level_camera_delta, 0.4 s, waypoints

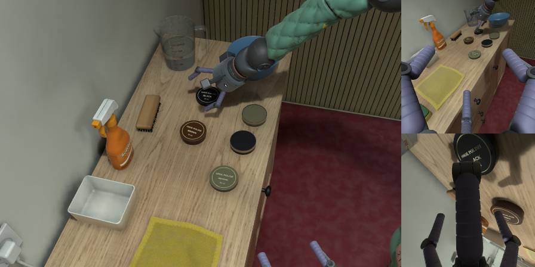R -44 884 852, -63 74 22, 70 67 -25, 102. L 101 721 283, -31 14 94, 90 -28 34, 102. Camera 1754, -5 78 62, 100 6 0

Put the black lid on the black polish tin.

R509510540501513499499 L500500501500500500500
